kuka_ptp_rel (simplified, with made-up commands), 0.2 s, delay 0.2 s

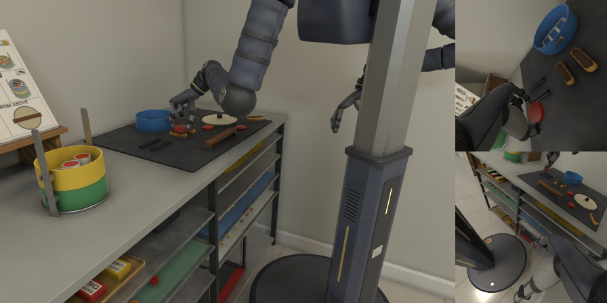R joints -52 30 1 130 49 -63 -34, 119 -201 879, -38 7 -92, 63 74 -21, 96, tips 15 -12 123, 21 106 124, 4 106 125, -13 107 122, -28 104 102. L joints 1 19 -16 103 -22 -91 48, 435 337 892, -22 27 -94, -78 -62 0, 26, tips 15 -19 124, 15 -75 125, 7 -45 63, -10 -42 56, -22 -42 51. Torso joints 868. Base. Camera -576 800 1253, 77 -51 -39, -55 -84 0

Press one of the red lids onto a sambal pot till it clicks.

R: PTP_REL {A1 -0.03, A2 -0.01, A3 0.00, A4 0.10, A5 -0.07, A6 -0.05, A7 0.07}
L: PTP_REL {A1 0.25, A2 2.17, A3 1.22, A4 5.95, A5 2.20, A6 -5.09, A7 -2.41}
L: GRIP(10.8)
